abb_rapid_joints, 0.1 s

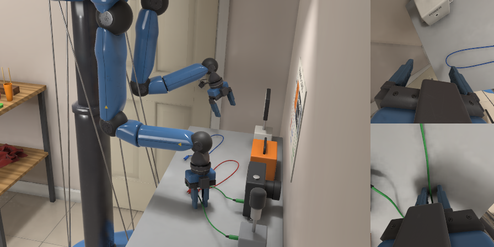R joints 6 -8 102 -5 -90 52, 393 -269 13, 5 -9 -99, -86 -52 0, 26. L joints 23 -15 127 0 -89 -60, 391 343 135, 36 14 -92, -55 -77 -34, 94. Torso joints 800. Base. Camera 568 -1406 812, -19 90 -40, 97 22 4
T_ROB_R: MoveAbsJ [6.4,-8.4,102.4,-4.8,-90.5,52.4], vmax, fine, tool0;
T_ROB_R: g_MoveTo 26.0;
T_ROB_L: MoveAbsJ [22.6,-15.2,127.4,0.5,-89.2,-60.2], vmax, fine, tool0;
T_ROB_L: g_MoveTo 94.0;
Set_torso [800.1];
Set_base [0.0,0.0,0.0];

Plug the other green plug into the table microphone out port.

T_ROB_R: g_MoveTo 0.0;
